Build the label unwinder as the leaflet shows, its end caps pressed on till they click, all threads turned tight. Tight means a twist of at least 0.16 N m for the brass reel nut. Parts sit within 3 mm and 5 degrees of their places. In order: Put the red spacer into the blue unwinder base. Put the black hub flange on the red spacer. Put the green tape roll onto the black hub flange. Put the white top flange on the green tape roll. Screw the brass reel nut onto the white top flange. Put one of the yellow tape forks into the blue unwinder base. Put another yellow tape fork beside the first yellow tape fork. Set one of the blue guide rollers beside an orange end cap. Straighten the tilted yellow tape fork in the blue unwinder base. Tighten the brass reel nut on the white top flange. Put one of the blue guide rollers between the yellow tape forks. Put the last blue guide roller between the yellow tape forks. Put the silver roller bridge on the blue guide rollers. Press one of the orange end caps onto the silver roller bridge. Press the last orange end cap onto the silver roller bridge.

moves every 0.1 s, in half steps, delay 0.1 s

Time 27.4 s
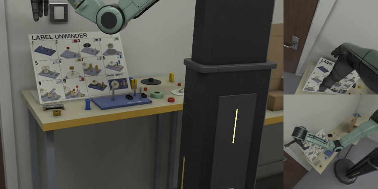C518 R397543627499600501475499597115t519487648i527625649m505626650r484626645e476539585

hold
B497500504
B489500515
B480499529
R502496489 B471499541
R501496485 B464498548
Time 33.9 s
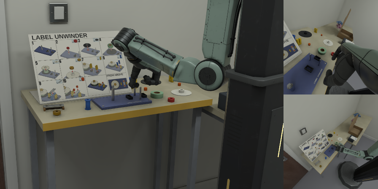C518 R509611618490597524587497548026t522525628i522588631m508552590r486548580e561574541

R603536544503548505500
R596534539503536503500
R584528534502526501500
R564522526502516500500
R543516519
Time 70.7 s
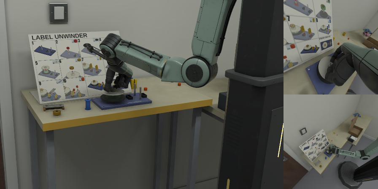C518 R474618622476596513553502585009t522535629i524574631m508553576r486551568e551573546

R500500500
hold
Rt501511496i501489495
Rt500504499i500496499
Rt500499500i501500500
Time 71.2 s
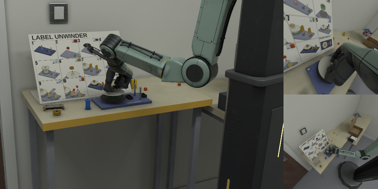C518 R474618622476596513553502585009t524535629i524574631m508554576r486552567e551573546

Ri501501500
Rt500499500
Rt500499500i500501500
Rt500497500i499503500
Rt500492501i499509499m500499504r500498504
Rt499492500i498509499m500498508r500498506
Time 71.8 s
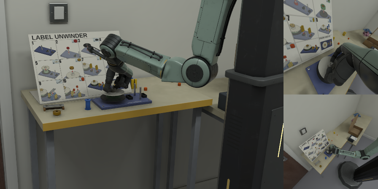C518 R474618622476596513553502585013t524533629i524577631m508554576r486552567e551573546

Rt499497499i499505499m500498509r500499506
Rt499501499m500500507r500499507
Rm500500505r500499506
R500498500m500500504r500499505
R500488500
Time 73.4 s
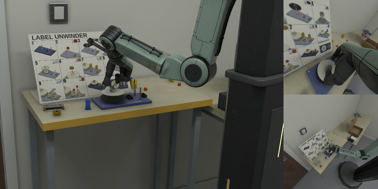C518 R474610622476596513553502585030t522523636i522593641m507552600r486549580e550573547

Rt500470507i506525504m501562542
Rt497483501i506513500m502550518
Ri503507499m502528502
Rt498497500m501514500
Rt499498499
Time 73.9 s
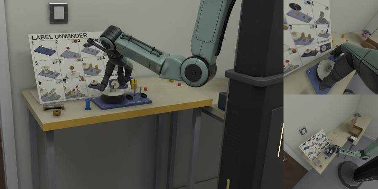C518 R474610622476596513553502585114t520489648i530625649m508620650r486549580e550573547

hold
R495496497t500505501i500496501m500494500
R484486492500496498500t500509502i500493501m500490500
R469478481499488496500t500511501i500491500m500489499
R451472468499480494500t500509501i501491500m500490500
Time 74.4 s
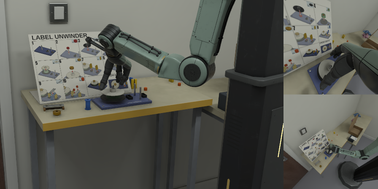C518 R472608621477596512551501586105t520493649i530619650m508617650r486549580e549573547

R436476455500470490500t500507500i501491500m500490500
R422484440499458486500t500504498i500490500m500490500
R418502431498450484500t499503498i500490500m500490500
R422524430498446484500t499506499i500490500m500490500
R424536430498444484500t500508500i500490500m500489500
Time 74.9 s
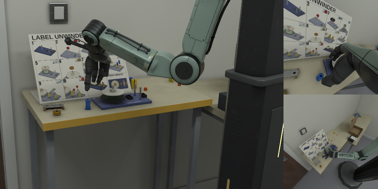C518 R453605606486599505517497599078t519504649i531603650m508601650r486549580e541571547

R419538429498446484500t500510500i500489500m500489500
R420532432497452486500t500510500i500490500m500495500
R426526439497462488500t500511500i500495500m500496500
R439518451499474494500t500499500i500499500m500499500
R455510465498486499500t500505500i500496499m500495499r500500499
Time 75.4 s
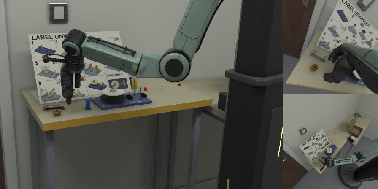C518 R433614587500600501474499596050t519519649i531589650m508589650r486549580e531569546

R473506480498494500500t500501500i500498500m500499500r500499500
R488502493t500505500
Rt500504500i500499500m499500500
Rt501512499i499495499m500495499r500501498
Rt500502500i500501500m500501500r500501500
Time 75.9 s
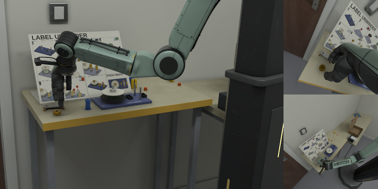C518 R427615583500600500469500595044t520523649i531586650m508586650r486548580e526567545

Rr500500501
hold
hold
hold
R498514499
R493528497
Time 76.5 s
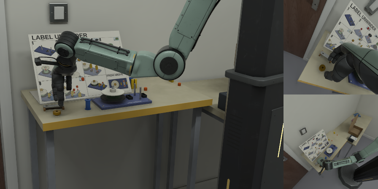C518 R427615584500600500469500595044t519525649i531588650m508588650r486548580e526567545

R489536496
R489538496
R491534496
R493526497
hold
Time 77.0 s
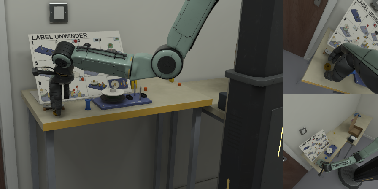C518 R425624583500600500469500595044t519525649i531588650m508588650r486548580e524566545

R500502500
R500500500
hold
Rt500502500i500498500m500499500
Rt500505500i500495500m500495500
Rt500505500i500495500
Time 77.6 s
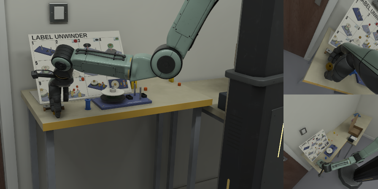C518 R424626582500600500469500595043t520525649i531587650m508588650r486548580e524566545

Rt500504500i500495500m500495500
Rt500504500i500495500m500495500
Rt500504500i500495500m500495500
Rt500504500i500495500m500495500
Rt500504500i500495500m500495500
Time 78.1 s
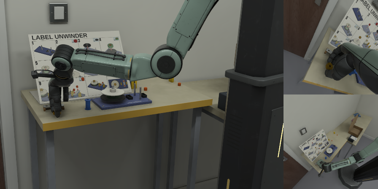C518 R424626583500600500469500595027t520532649i531579650m508579650r486548580e524566545

Rt500504500i500495500m500495500
Rt500503499i500498499m500499499
Rt501510497i499496498m500497498r500500497
Rt501517495i499494498m500494497r500500496
R500498500t501517495i498492498m500493497
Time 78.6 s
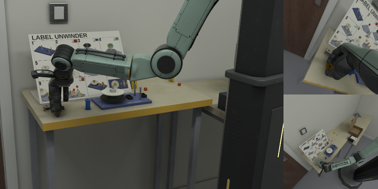C518 R425626583500600500469500595022t520534649i531575650m508576649r486548579e524566545

R500488502i498491498m500492497r500500496
R505478505
R522474515502498500500r500500497
R540472530i499491497r500501497
R556466544500496500500
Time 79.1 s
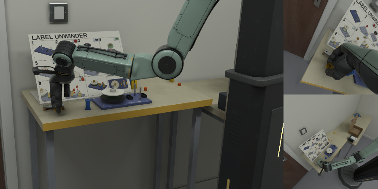C518 R426622584500600500469500595020t520536648i530575650m508576649r487548573e526567545

R568458554500494498500t502516496r500501497
R575450558500492498500
R577442564500490500500m499492497r500501497
R577442566500488500500
R579446566500488498500
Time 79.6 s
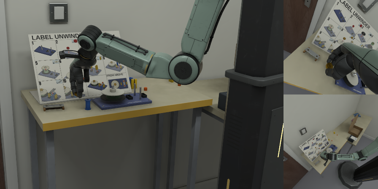C518 R445610599500600500463500593020t520536648i531575650m508575649r486550569e541571547

R582464569501490498500r500501499
R582484569502492500500
R576498560500494500500
R563506549
R545510535
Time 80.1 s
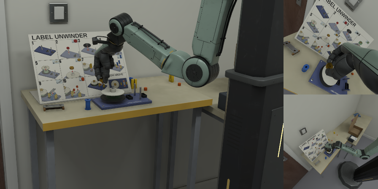C518 R467602617500600499454500589020t520536648i531575650m508575649r486551567e552573547

R530508524501500498500
R515504511
R505502503502500500500
hold
hold
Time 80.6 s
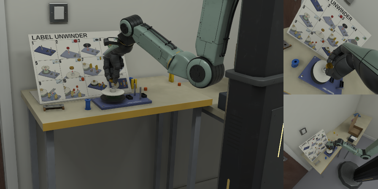C518 R474603622500600500453500588020t520536648i531575650m508575649r486551567e555573546

hold
R500502500
R500506498499500502500
R501508498497500503500
R501508498
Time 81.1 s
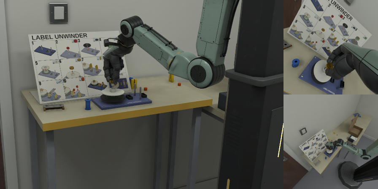C518 R474604622499600499453500588020t520536648i531575650m508575649r486551567e556573545

R500508498
R500510500
R500510500
R502508500
R502510500
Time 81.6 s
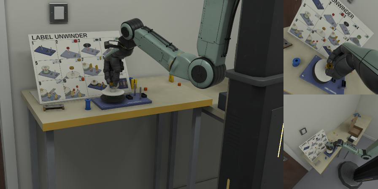C518 R474607622499600499453501588020t520535648i531575650m508575649r486551567e556573545

R500510500
R500508500
R500504500
hold
hold
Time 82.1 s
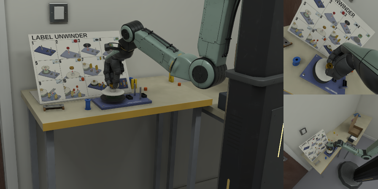C518 R475608622499600499453500588020t520535648i531575650m508575649r486551567e557573545

R492504510t501511497i499494498m500496498
R486504520501500498500t500503500i500499500m500499500
R484502526t500502500i500502501m500502501
R480502529t500504499i500504501
R476502522t501508498i500503500m500503500
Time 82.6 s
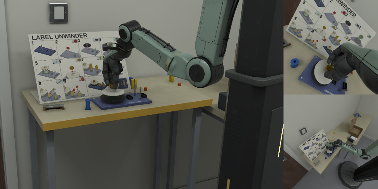C518 R473609624500600499453501588032t518522650i531574650m508574649r486551567e554573547

R470500513i500502500m500502500
R470498511t502516498i500504500m500504500
R475498516t500515497i500508500m500508500r500498505
R489498523t497510497i500510500m500510500r500498506
R502500526r500499506
